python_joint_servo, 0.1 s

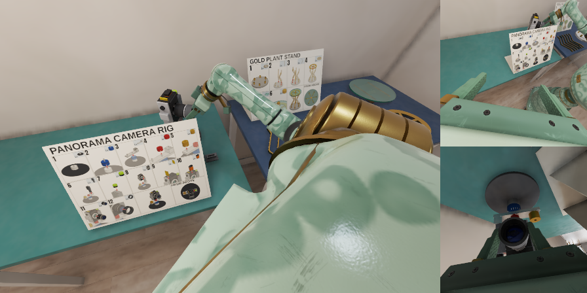R joints 10 46 10 104 84 -89 6, 497 -433 185, 59 20 -78, -38 92 -5, 56. L joints 69 67 -41 93 -91 98 -79, 490 311 411, 23 -72 -65, -96 -29 -2, 110. Torso joints 388. Base. Head -54 50. Camera 94 -62 620, 37 -52 -77, -81 -58 0
right.servo_j([0.181, 0.795, 0.175, 1.808, 1.464, -1.559, 0.113])
right.gripper.move(0.056)
left.servo_j([1.207, 1.176, -0.722, 1.623, -1.595, 1.714, -1.373])
left.gripper.move(0.110)
torso.move(0.388)
base.move(0.000, 0.000, 0.000)
head.move(-0.948, 0.881)

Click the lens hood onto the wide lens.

right.servo_j([0.192, 0.794, 0.166, 1.804, 1.461, -1.560, 0.117])
right.gripper.move(0.046)
left.servo_j([1.207, 1.175, -0.722, 1.621, -1.595, 1.714, -1.374])
